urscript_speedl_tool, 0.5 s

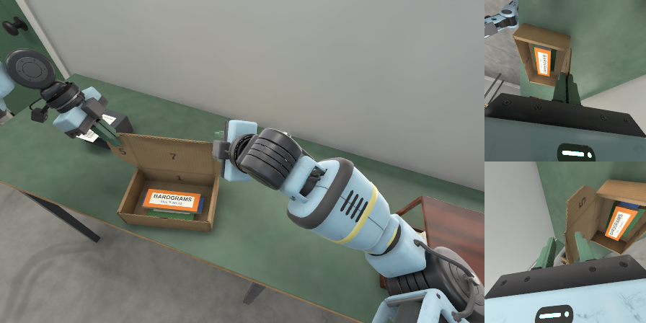R -26 405 341, -41 64 65, -5 69 -72, 38. L -290 458 389, 45 89 -6, 8 2 100, 2. Base. Camera 1500, 5 80 59, 100 -6 0

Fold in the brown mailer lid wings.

speedl(in_tool([0.067, -0.017, 0.015, -1.06, 0.02, 0.55]), a=5) # right
rq_move(167) # right
speedl(in_tool([0.000, 0.000, 0.000, 0.00, 0.00, 0.00]), a=5) # left
rq_move(255) # left
set_base([0.000, 0.000, 0.000])
